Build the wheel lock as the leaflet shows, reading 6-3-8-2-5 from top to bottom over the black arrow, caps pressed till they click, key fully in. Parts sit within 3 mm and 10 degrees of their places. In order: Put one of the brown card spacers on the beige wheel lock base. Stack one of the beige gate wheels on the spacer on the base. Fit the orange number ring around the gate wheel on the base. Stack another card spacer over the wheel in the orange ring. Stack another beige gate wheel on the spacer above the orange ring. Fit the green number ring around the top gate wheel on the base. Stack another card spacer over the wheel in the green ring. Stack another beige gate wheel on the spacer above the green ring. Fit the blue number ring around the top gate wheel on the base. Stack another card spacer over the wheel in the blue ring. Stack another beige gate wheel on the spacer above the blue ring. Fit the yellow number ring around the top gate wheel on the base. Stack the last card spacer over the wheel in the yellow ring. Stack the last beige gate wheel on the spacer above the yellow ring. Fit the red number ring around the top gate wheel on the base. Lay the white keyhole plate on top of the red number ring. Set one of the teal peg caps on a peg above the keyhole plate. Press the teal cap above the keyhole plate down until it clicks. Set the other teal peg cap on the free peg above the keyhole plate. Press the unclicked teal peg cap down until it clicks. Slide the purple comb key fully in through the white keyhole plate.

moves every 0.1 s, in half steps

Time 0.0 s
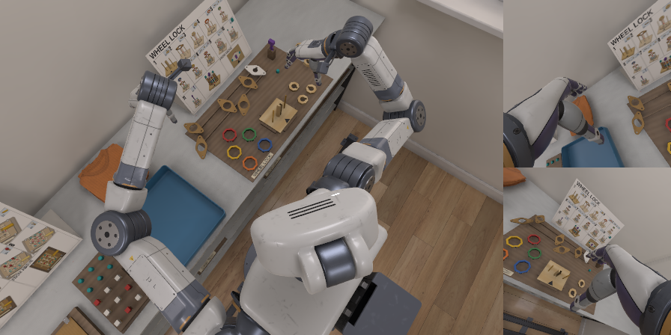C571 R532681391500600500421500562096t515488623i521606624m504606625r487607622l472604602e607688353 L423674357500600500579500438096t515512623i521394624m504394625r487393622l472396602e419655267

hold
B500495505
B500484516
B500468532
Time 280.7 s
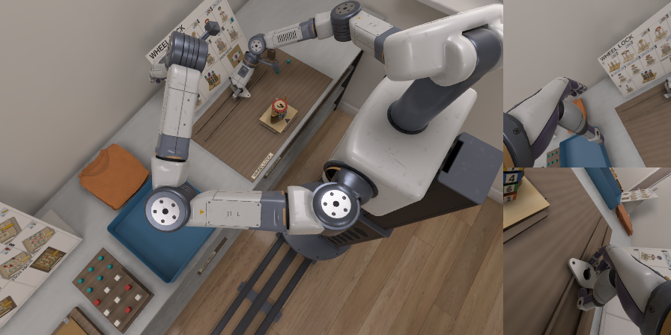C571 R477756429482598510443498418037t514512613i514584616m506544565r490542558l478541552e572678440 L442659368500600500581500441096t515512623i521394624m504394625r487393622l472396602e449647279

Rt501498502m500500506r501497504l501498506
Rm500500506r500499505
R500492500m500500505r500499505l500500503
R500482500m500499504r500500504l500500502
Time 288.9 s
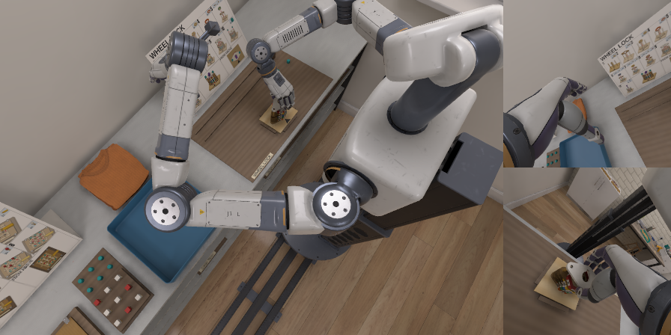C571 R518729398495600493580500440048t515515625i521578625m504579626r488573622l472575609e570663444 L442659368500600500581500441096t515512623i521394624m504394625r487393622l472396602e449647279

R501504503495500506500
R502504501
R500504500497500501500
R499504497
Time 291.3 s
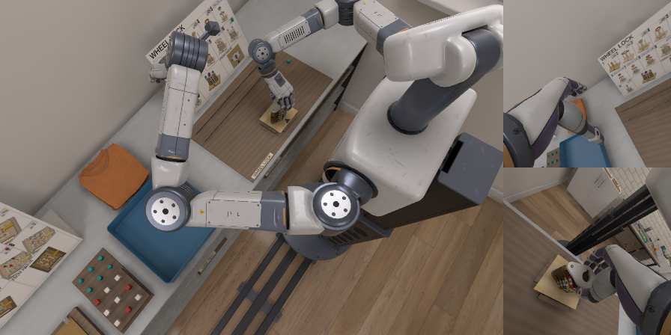C571 R518731398493599490580500440048t515516625i521579625m504579626r488572622l472575609e572665444 L442659368500600500581500441096t515512623i521394624m504394625r487393622l472396602e449647279

R501500498
hold
Re496490500
R500500500
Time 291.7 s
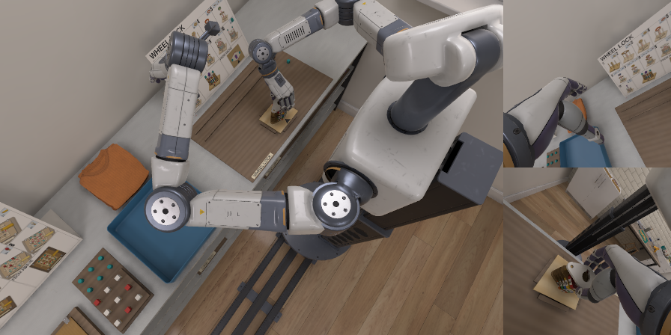C571 R518731398493599490580500440048t515515625i521578625m504579626r488572622l472575609e572664444 L442659368500600500581500441096t515512623i521394624m504394625r487393622l472396602e449647279

hold
hold
Rt501511498i499494500m501496499
hold
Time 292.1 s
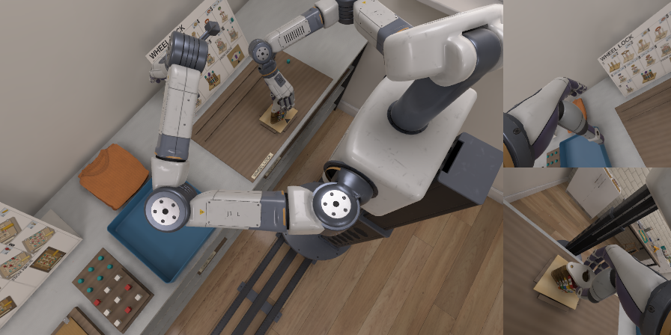C571 R518731398493599490580500440048t516516624i521579625m504579626r488572622l472575609e571664444 L442659368500600500581500441096t515512623i521394624m504394625r487393622l472396602e449647279

R500502500
R500504500m500495499
R500508500i499493499
R500510500t500512498
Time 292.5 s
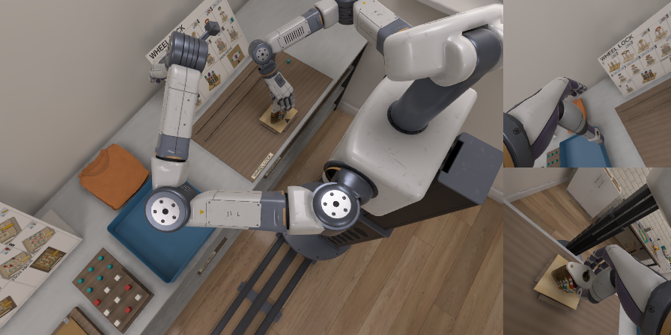C571 R518732398493599490580500440048t516516624i520579625m504579626r488572622l472575609e571664444 L442659368500600500581500441096t515512623i521394624m504394625r487393622l472396602e449647279

R500508500
R500506500
hold
R500502500
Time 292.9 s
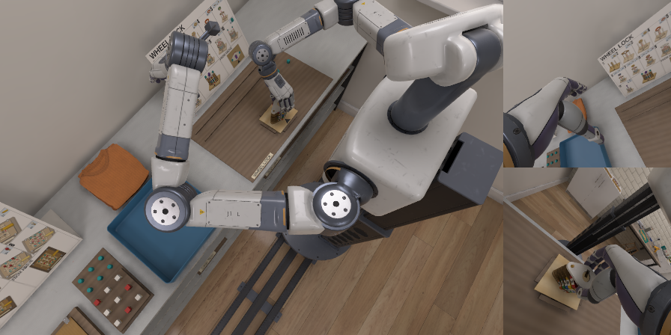C571 R518733398493599490580500440048t516516624i520579625m504579626r488572622l472575609e571665444 L442659368500600500581500441096t515512623i521394624m504394625r487393622l472396602e449647279

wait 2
Rt500506500i500497500m500497500
Rt500499500i500499500m500499500
Rt500498500i500502500m500502500r500502500l500502500
Rt500496500i500504500m500505500r500505500l500505500
Rt500495500i500506500m500506500r500512500l500509500
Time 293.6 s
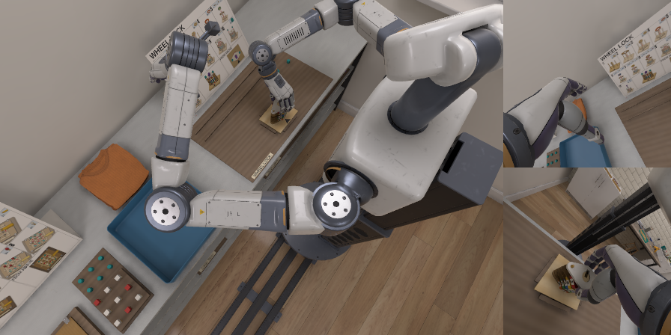C571 R518733398493599490580500440053t516513624i520581625m504581626r488575622l472577609e571665444 L442659368500600500581500441096t515512623i521394624m504394625r487393622l472396602e449647279

Ri501505500m500504500
Rt500498500i501501500m500501500
Rl500504500
R500498500
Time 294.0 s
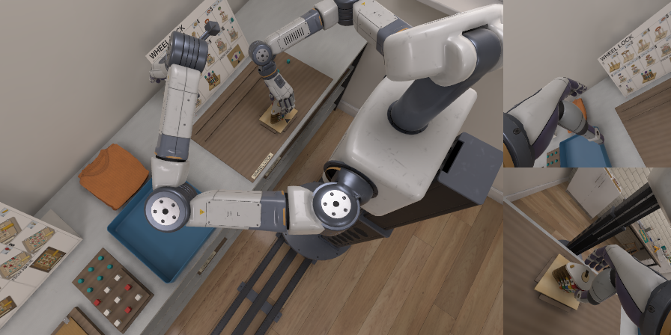C571 R518733398493599490580500440061t515509624i521584625m504585626r488584622l472586609e571665444 L442659368500600500581500441096t515512623i521394624m504394625r487393622l472396602e449647279

hold
R500492500
R500484500
R500474500
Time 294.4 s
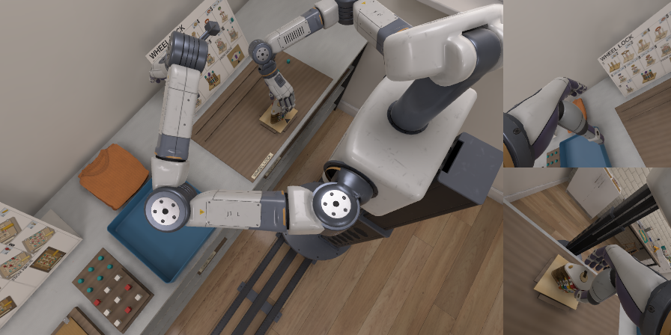C571 R518731398493599490580500440061t515509624i521584625m504585626r488585622l472587609e571664444 L442659368500600500581500441096t515512623i521394624m504394625r487393622l472396602e449647279

R500472500
R500476500
hold
hold
